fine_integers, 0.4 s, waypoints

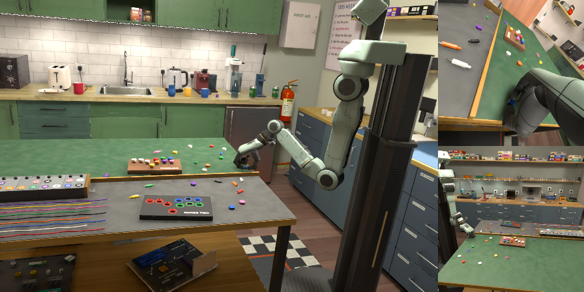R 454 -178 -3, 0 0 -100, 99 -12 0, 5, tips 22 37 128, 24 71 129, 8 52 89, -13 48 79. Base. Camera 613 1391 630, -1 -95 -31, -100 -1 7
45439,-17846,-323,-23456,-20879,-19,520,2223,3722,12781,2425,7101,12949,833,5203,8885,-1316,4823,7901,0,0,0

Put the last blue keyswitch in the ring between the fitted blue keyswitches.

45368,-17775,78,-23407,-20925,-7,0,2229,4052,12690,2478,6734,12842,836,5134,8175,-1316,4826,7372,1,0,-2
